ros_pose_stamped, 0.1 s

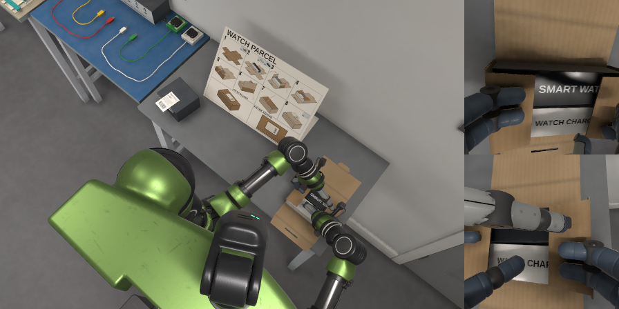R 448 -42 60, 46 22 -86, 11 -98 -19, 32, tips 0 -25 130, 12 24 131, -12 24 130. L 481 26 53, 0 -20 -98, 0 -98 20, 95, tips 0 89 139, 12 -24 131, -12 -24 131. Base. Camera -2 -26 1349, 30 25 -92, 65 -76 1
right_pose: {position: {x: 0.4482, y: -0.0415, z: 0.0600}, orientation: {x: -0.964, y: -0.028, z: -0.241, w: 0.108}}
right_gripper: {position: 0.0320}
right_thumb: {thumb_x: 0.0000, thumb_y: -0.0251, thumb_z: 0.1298}
right_index: {index_x: 0.0115, index_y: 0.0241, index_z: 0.1307}
right_middle: {middle_x: -0.0115, middle_y: 0.0238, middle_z: 0.1303}
left_pose: {position: {x: 0.4812, y: 0.0261, z: 0.0531}, orientation: {x: 0.995, y: 0.001, z: 0.001, w: 0.102}}
left_gripper: {position: 0.0952}
left_thumb: {thumb_x: 0.0000, thumb_y: 0.0886, thumb_z: 0.1386}
left_index: {index_x: 0.0115, index_y: -0.0237, index_z: 0.1307}
left_middle: {middle_x: -0.0115, middle_y: -0.0236, middle_z: 0.1307}
base: {forward: 0.0000, left: 0.0000, turn_left: 0.000}

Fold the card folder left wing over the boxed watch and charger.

right_pose: {position: {x: 0.4482, y: -0.0420, z: 0.0573}, orientation: {x: -0.964, y: -0.026, z: -0.241, w: 0.111}}
right_gripper: {position: 0.0325}
right_thumb: {thumb_x: 0.0000, thumb_y: -0.0252, thumb_z: 0.1298}
right_index: {index_x: 0.0115, index_y: 0.0234, index_z: 0.1302}
right_middle: {middle_x: -0.0115, middle_y: 0.0249, middle_z: 0.1320}
left_pose: {position: {x: 0.4800, y: 0.0259, z: 0.0478}, orientation: {x: 0.997, y: 0.001, z: -0.002, w: 0.078}}
left_gripper: {position: 0.0962}
left_thumb: {thumb_x: 0.0000, thumb_y: 0.0890, thumb_z: 0.1389}
left_index: {index_x: 0.0115, index_y: -0.0232, index_z: 0.1305}
left_middle: {middle_x: -0.0115, middle_y: -0.0252, middle_z: 0.1313}
base: {forward: 0.0000, left: 0.0002, turn_left: 0.000}
